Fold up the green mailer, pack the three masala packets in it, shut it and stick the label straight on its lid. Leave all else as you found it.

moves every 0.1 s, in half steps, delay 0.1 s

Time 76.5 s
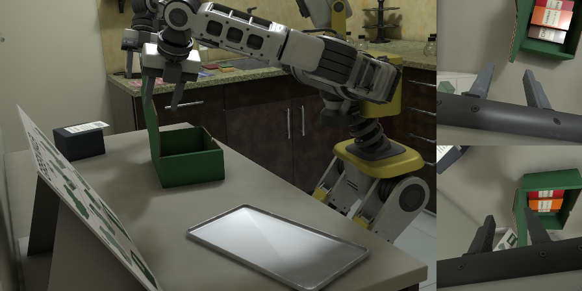C517 R440557600489588454594524524046e489536677 L462557513469588536594524524046e547536494

hold
hold
hold
hold
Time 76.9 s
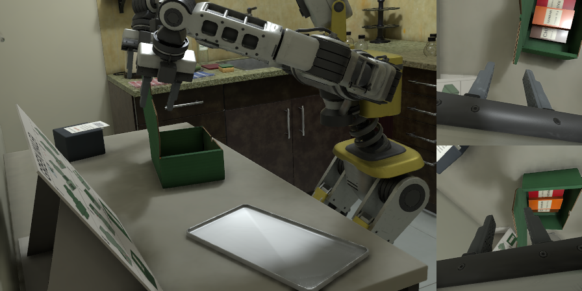C517 R440557600489588454594524524046e489536677 L462557513469588535594524524046e547536494

R503524489 L497524511
R506548478 L494548522
R505558474 L494560524
R508552477500502500474 L498554523500500500474
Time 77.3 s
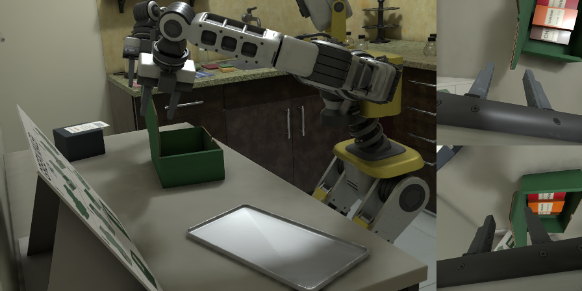C517 R441565596489588454594524524046e488540677 L461565516468588535594524524046e547539492

R525534491 L518534520501500498500
R536514505501500498460 L535514514501500496462
R529502507501500498460 L529502507
R511500501499500498460
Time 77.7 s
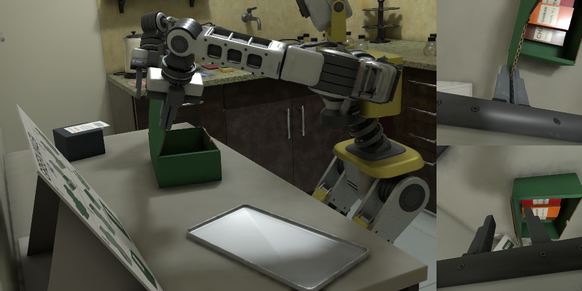C517 R447570596490589455595523523046e488541680 L466570520470589535594522524002e550541489

L500500500
R500500500500500500466
Re502492501
hold
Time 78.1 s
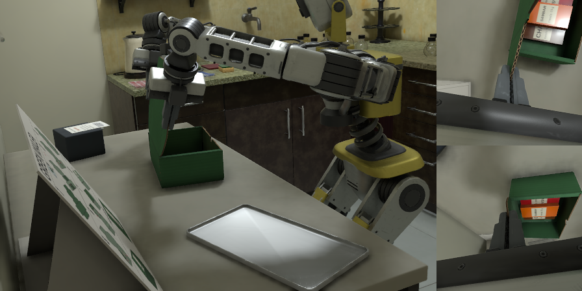C517 R447570596490589455595522523003e488541680 L466570520470589535595522524002e551541489

hold
R498500501498504501500 L501500502502496501500
R503502505492524502500 L505504511506474507500
R509506512486548504500 L510506520511452510500
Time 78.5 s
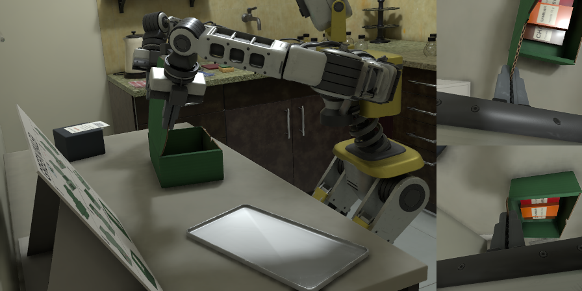C517 R447571596486588454596523515002e489541683 L467571520466588533592523532002e554542487

R516506512484558502500 L514506527515442510500
R513508509484560500500 L512508528515440510500
R511508503482560501500 L508510531517440510500e532490489
R511508501482560501500 L505510534518438512500
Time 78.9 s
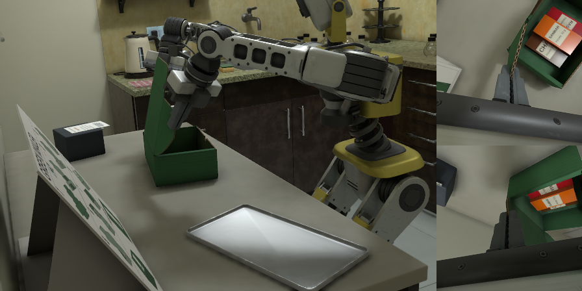C517 R450572598467582453594524475002e492541690 L469572525449582524570524567002e561542483

R508508500482558501500 L502510537518438512500
R505510497482558501500 L500510539517440510500
R504510493482560501500 L496510540517442510500
R504510491479560499500e489484466 L492510541518440512500
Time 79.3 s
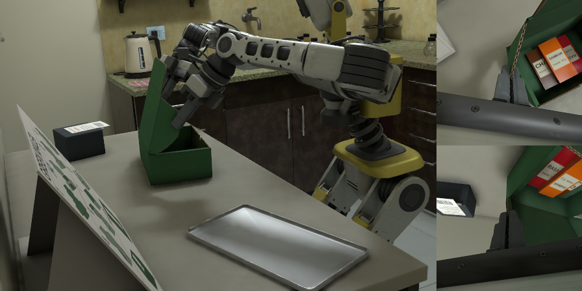C517 R452574598447575461573518434002e493539691 L470574533435576506530518594002e562539484

R499510490479558499500 L487510543518440514500
R495508489479558499500 L484510541518440514500
R492508486479558499500 L480508541520442511500
R493506488478554502500 L479508537518446514500
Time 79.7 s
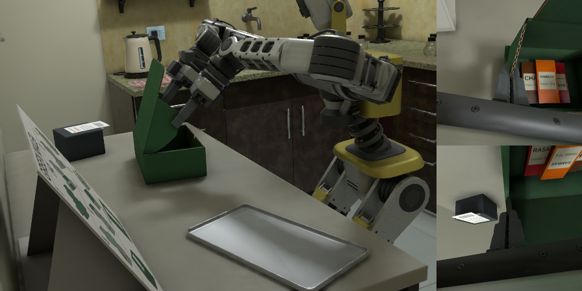C517 R452576595432570478532502405002e489537679 L467576543430570483478502598002e547535494

R494510500482534511500 L487512528509466518500e453494541
R494516510489512522500 L493518519498486523500
R493518514494500524500 L495520514492496525500
R491520515494498524500 L497522511492498525500
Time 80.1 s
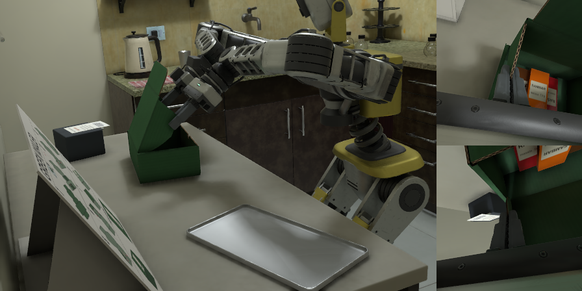C517 R451578596422560482519495402002e488538677 L465578548424560474464495593002e540535499

R492520517495498526500 L495522512490500525500
R491520519497496526500 L494522510488504524500
R489522520501492527500e504520522 L493522506485506523500
R488520518502490524500 L495522505485508521500
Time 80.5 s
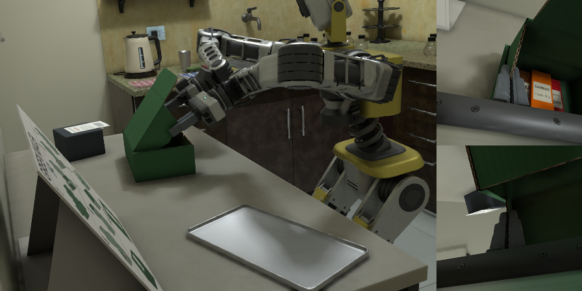C517 R449583599413543477524496403002e488544681 L464583551414543472467496594002e536539501

R492512510500494516500 L497512503489504513500
hold
R500498500500502500500
L499500498
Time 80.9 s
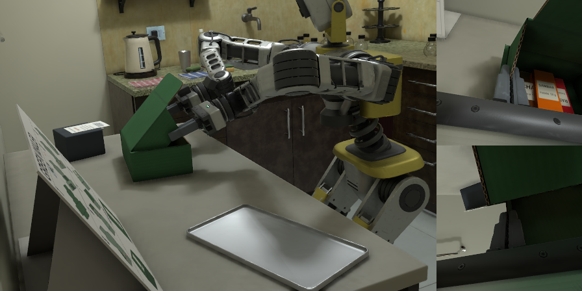C517 R448585601410534473528499404002e489547685 L463585552410534472471500596002e534542502

hold
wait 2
R500500500500500500512
hold
hold
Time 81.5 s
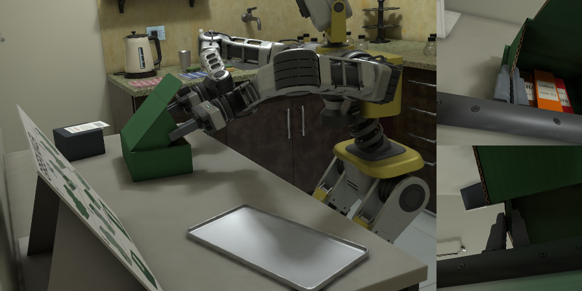C517 R448585601410534474528499404014e489547685 L463585551410535472470500595002e535542502

hold
R518492512
R545478529
R542460549504492499500
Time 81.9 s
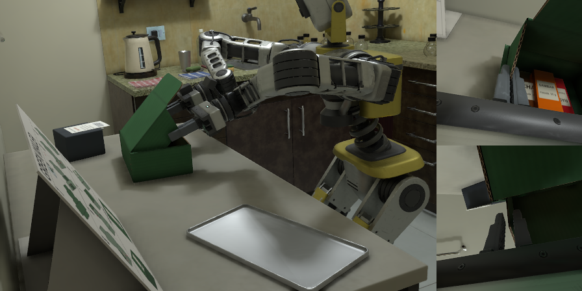C517 R451584603410534474528499404014e489547686 L463585551410535472470500595002e534542502

R512448561513476494500e571478611
R489436551518462491500e589478617
R486428524520452490500e581480586
R489424505521448492500e559482550
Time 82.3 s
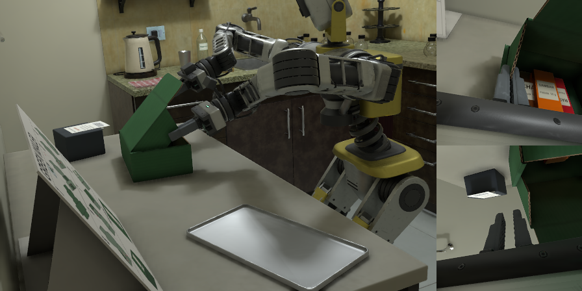C517 R453571614419542459547507412014e502543706 L463585551410534472470500595002e534542503

R491424496521450492500e535476524
R490426492518452491500
R491430482520450490540
R495434464525444491540
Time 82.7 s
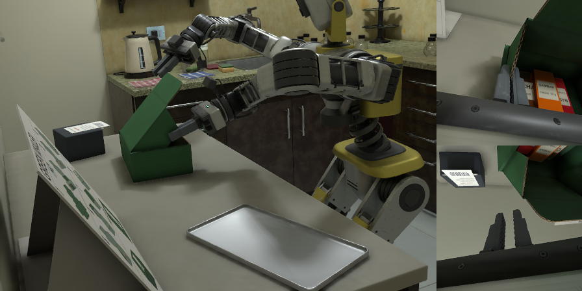C517 R450553613444556438580515441019e510536711 L463585551410535472470500595002e534542503

R498446438527438491540 L500500500
R501472417526434489540
R502492406526436489540
R502498406524438489516
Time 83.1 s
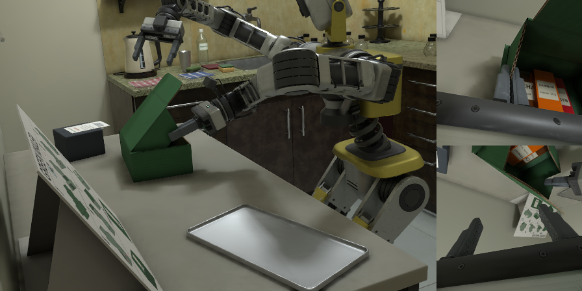C517 R450545596481572433598514488099e497528690 L463585551411535472470500595002e534542503

R502500406523444492500
R500502407519452493500
R503512412513464494500
R507538426508482498500
